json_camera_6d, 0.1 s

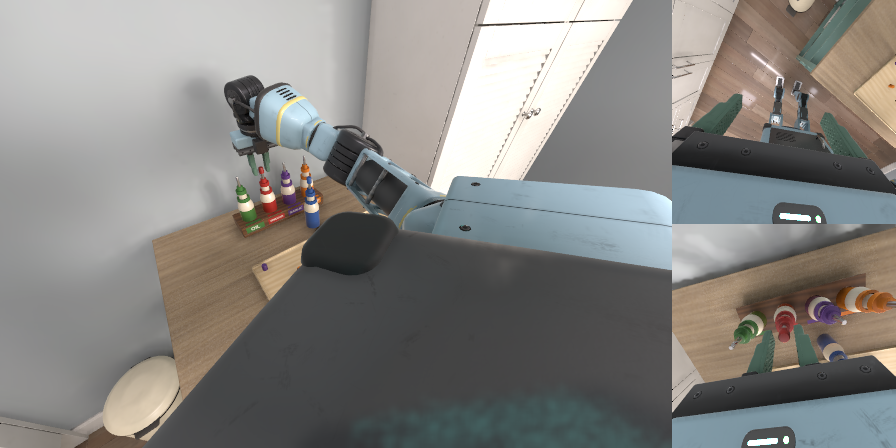R -226 -165 703, -7 65 75, 81 -40 43, 28. L -317 144 57, 0 74 67, 50 -58 65, 110. Base. Head -60 42. Camera 1420, 0 -74 -67
{"right": {"position": [-0.226, -0.165, 0.703], "rotation": [-0.580, -0.642, 0.501, 0.811, -0.400, 0.427], "gripper": 0.028}, "left": {"position": [-0.317, 0.144, 0.057], "rotation": [-0.868, -0.333, 0.370, 0.497, -0.580, 0.645], "gripper": 0.110}, "base": [0.000, 0.000, 0.000], "head": [-1.049, 0.732]}

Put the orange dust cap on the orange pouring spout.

{"right": {"position": [-0.225, -0.175, 0.693], "rotation": [-0.580, -0.641, 0.502, 0.811, -0.400, 0.426], "gripper": 0.028}, "left": {"position": [-0.318, 0.144, 0.058], "rotation": [-0.868, -0.331, 0.371, 0.497, -0.580, 0.645], "gripper": 0.110}, "base": [0.000, 0.000, 0.000], "head": [-1.049, 0.732]}
